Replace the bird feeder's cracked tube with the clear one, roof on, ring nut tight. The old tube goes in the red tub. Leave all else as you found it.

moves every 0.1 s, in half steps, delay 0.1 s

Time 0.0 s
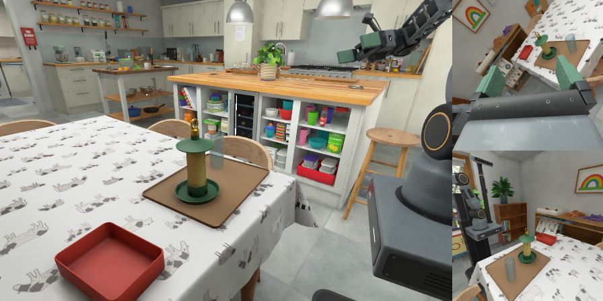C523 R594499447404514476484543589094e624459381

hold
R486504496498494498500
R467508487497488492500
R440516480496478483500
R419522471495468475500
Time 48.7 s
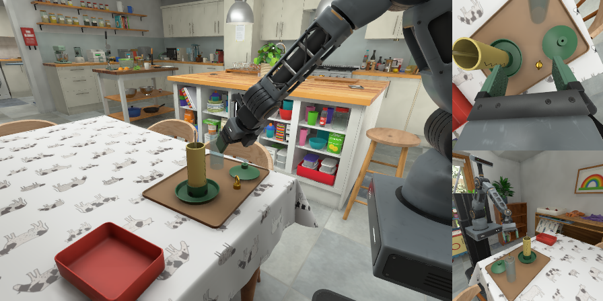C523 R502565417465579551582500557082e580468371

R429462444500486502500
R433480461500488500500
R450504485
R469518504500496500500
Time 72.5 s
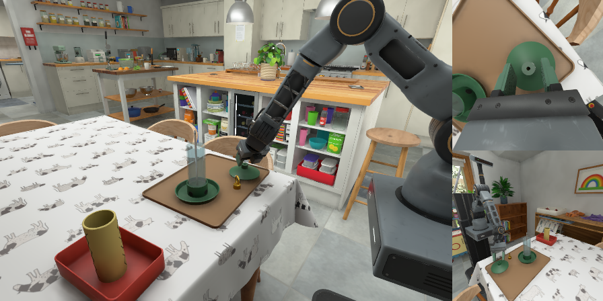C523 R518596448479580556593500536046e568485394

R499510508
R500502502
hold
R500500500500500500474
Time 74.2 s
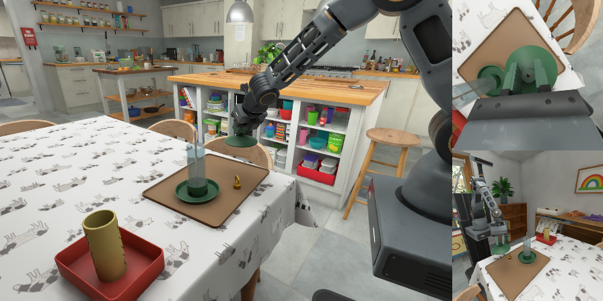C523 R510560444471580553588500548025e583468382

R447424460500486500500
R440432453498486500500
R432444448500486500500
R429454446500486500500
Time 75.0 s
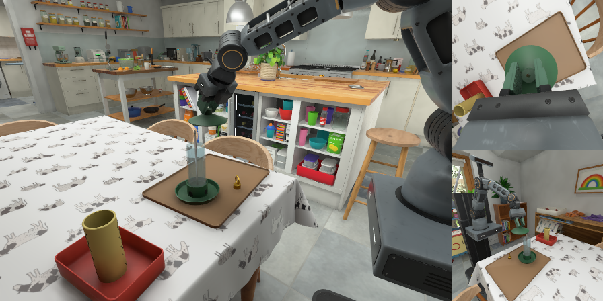C523 R481540421462580546577499564025e576470374

R462520471
R484524488500498500500
R496516497
hold
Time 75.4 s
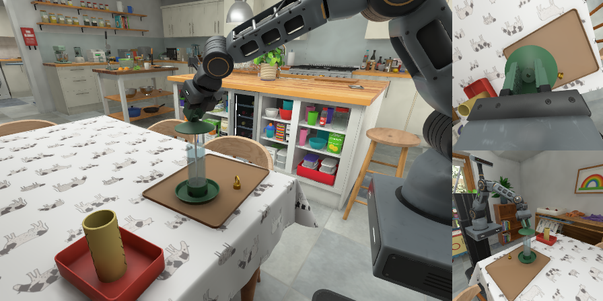C523 R475544417461580546576500565025e572473373

hold
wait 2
R502504500
R502508500
R500510502
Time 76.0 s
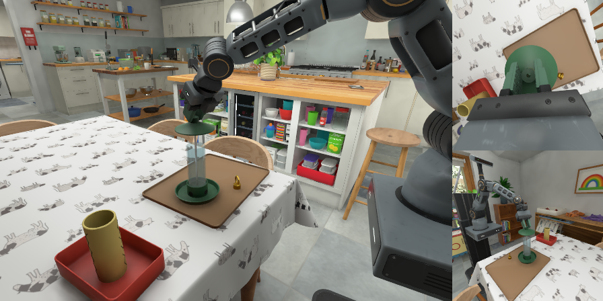C523 R476545417461580546576500565025e572473373

R500510502
R500510500
R500510498
R500510500
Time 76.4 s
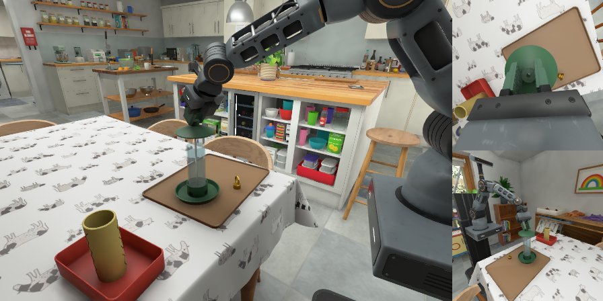C523 R476547417461580546576500565025e571474373

R500510500
R500510500
R500510500
R500510500
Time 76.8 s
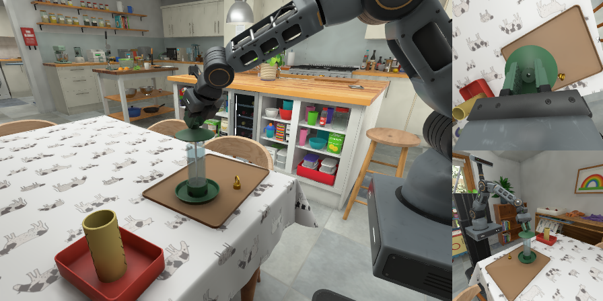C523 R476550417461580546576500565025e570475374

R500510500
R500510500
R500508500
R500508500
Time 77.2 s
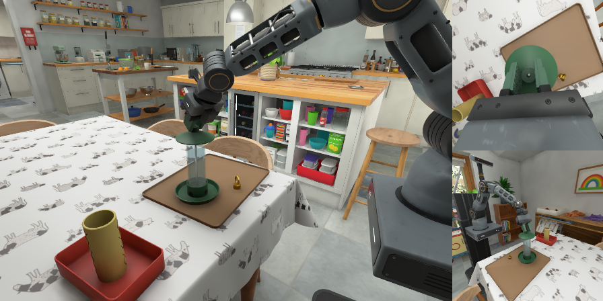C523 R475552417461580546576500565025e569475374

R502510500
R502510500
R500508500
R500510500
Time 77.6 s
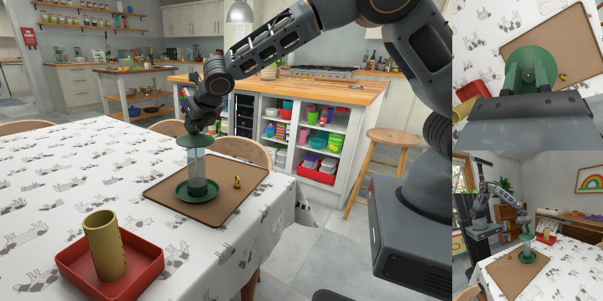C523 R476554417461580546576500565025e569476374

R500510500
R500510500
R500510500
R500510500
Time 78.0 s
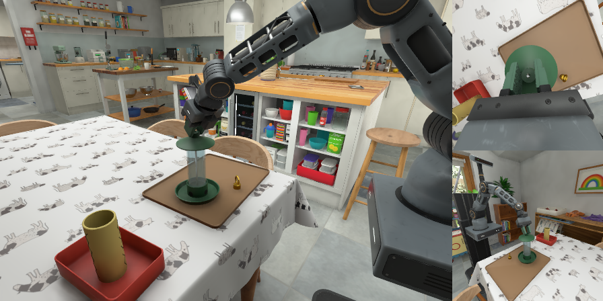C523 R476556417461580546576500565025e568477374

R500508500
hold
hold
R500504500500500500514
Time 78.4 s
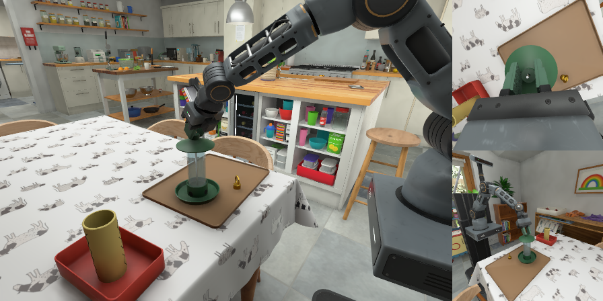C523 R476557417461580546576500565025e568477374

hold
hold
hold
hold
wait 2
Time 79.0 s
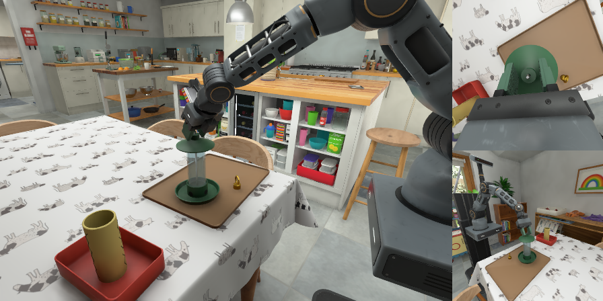C523 R476558417461580546576500565039e568477374

hold
R509482491500500500507
R521466483
R537450483496502497500
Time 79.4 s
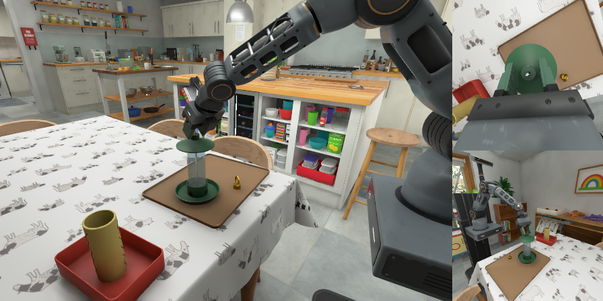C523 R478554415461580546576500565039e570474373

R552448491491504493500
R573460510484504488500
R591482529480506483500
R590520538476508481500
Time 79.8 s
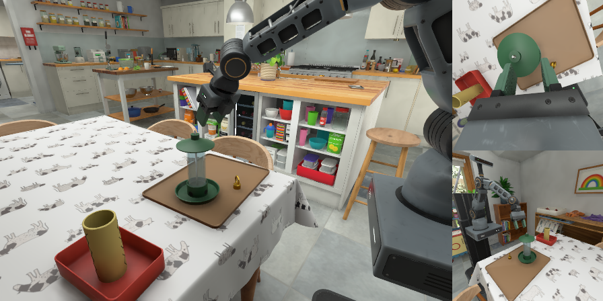C523 R493546417469587538578500563046e582467373

R580556535473510478500
R561584526471510478500
R546598518471510478500
R531604510470510480500
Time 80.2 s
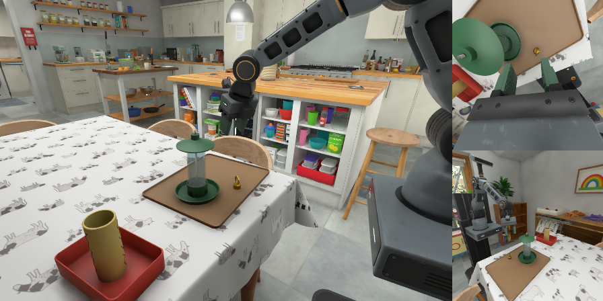C523 R507562423486597521582500557046e579470380

R521606507472510482500
R514600504476508485500
R508592499482506487500
R504572499489504492500
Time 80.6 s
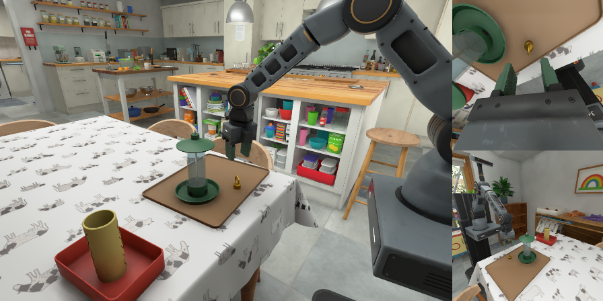C523 R510584424498600503586500552046e569481388

R500550500494502497500
R500524500
hold
hold
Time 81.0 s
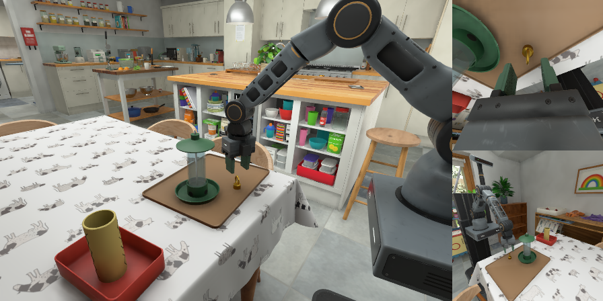C523 R510591423500600500586500551046e566485391

hold
R500516500
R498534500498498500500
R498546500
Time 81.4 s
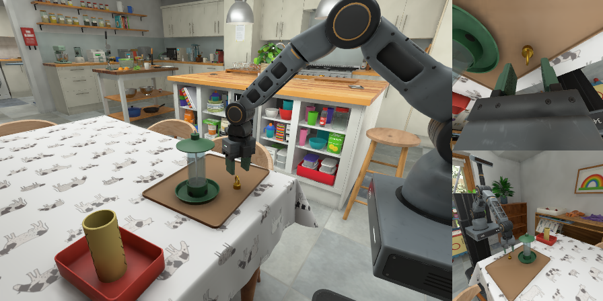C523 R510594423500600500586500551046e565487391

R500548500500498500500
R500542500
R498534500500500500467
R500528500
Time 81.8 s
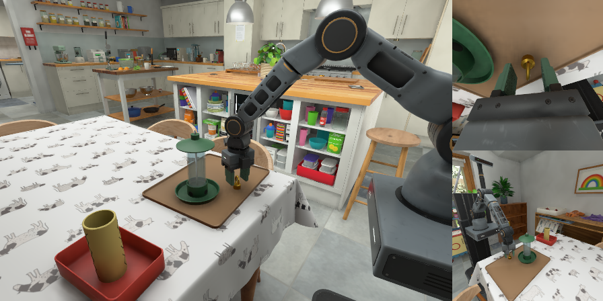C523 R510604423500600500585500552046e562492393

R500524500
R500514500
R500504500
hold
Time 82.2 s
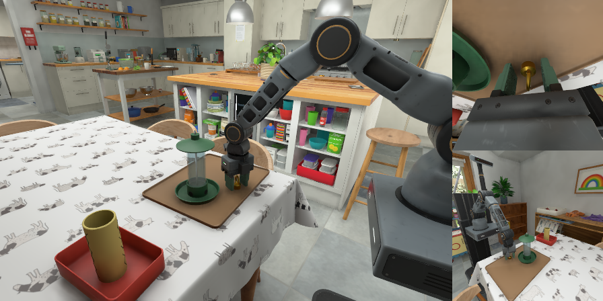C523 R510607423500600500586500552042e561494394

R502500500500500500460
R500500500500500500467
hold
hold
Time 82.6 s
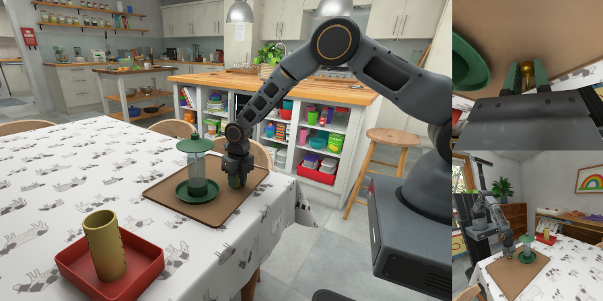C523 R510607423500600500586500552025e561494394

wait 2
R500480500
R499460504500498500500
R492438513500494500500
R482426526500492500500
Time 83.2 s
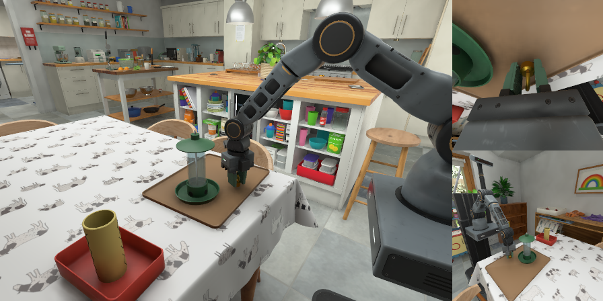C523 R510601424500600500585500553025e563490393

R473418539500488500500
R468418546500486500500
R461420549500486498500
R455422548500484498500
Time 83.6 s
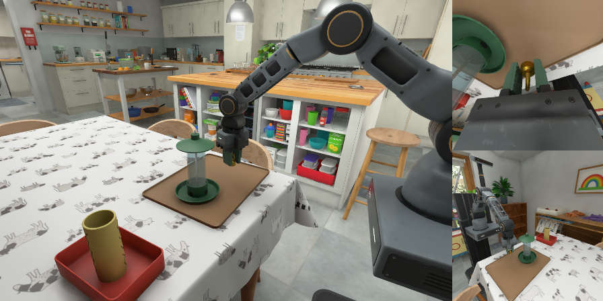C523 R504584432500600500580500560025e565489394

R450422542500482500500
R447420531500482502500
R443420517500484500500
R441420500502484500500
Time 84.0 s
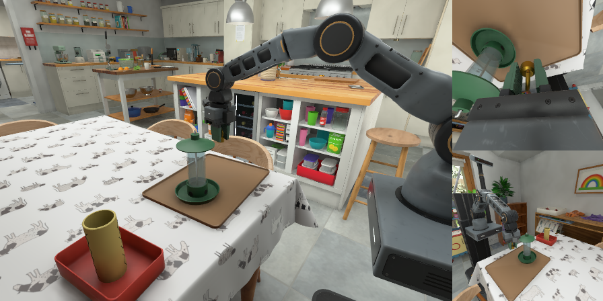C523 R493566441500600499571500570025e561496396

R445426472502482500500
R452434449500484500500
R461448428500486500500
R469462415500486500500
